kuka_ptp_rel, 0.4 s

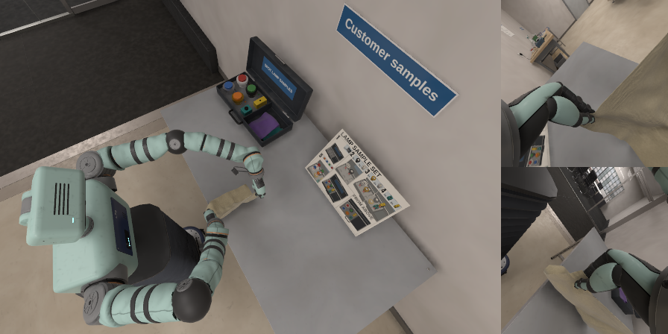R joints 122 45 -132 117 28 13 47, 386 -30 170, 13 10 -99, -18 98 8, 0, tips 13 35 105, 14 43 105, 3 40 106. L joints 102 21 -115 41 -37 65 99, 600 7 182, -6 7 -100, -16 98 8, 0, tips 12 -33 105, 19 -39 104, 7 -41 106. Torso joints 294. Base. Camera 462 -331 1207, 14 41 -90, 94 -34 -2

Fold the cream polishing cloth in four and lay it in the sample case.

R: PTP_REL {A1 -3.59, A2 1.62, A3 -1.08, A4 -0.57, A5 -1.65, A6 -0.71, A7 -2.28}
L: PTP_REL {A1 -3.66, A2 -6.31, A3 0.76, A4 -9.44, A5 -0.06, A6 2.01, A7 -2.28}
